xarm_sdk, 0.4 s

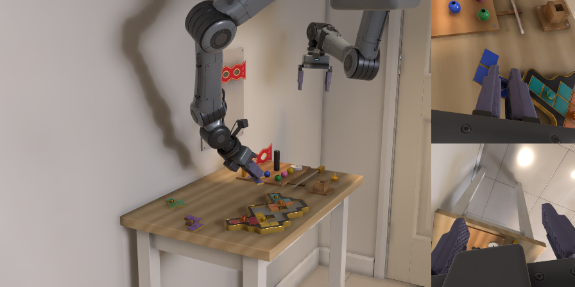R 364 -478 1006, 2 8 -100, -85 -53 -6, 94. L 297 121 835, -25 -69 -68, -94 35 0, 13. Base. Camera -471 1593 1333, 51 -83 -24, -85 -52 -1
right.set_servo_cartesian([364.0, -477.6, 1006.3, -176.6, 3.4, -57.7])
right.set_gripper_position(850)
left.set_servo_cartesian([297.5, 120.5, 834.7, -179.8, -47.0, -110.5])
left.set_gripper_position(113)
base.move(0.0, 0.0, 0.0)

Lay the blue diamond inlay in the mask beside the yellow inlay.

right.set_servo_cartesian([364.4, -477.9, 1006.6, -176.7, 3.4, -57.7])
left.set_servo_cartesian([283.4, 135.2, 836.8, -179.9, -47.3, -92.6])
left.set_gripper_position(2)
base.move(-0.1, 0.0, 0.0)
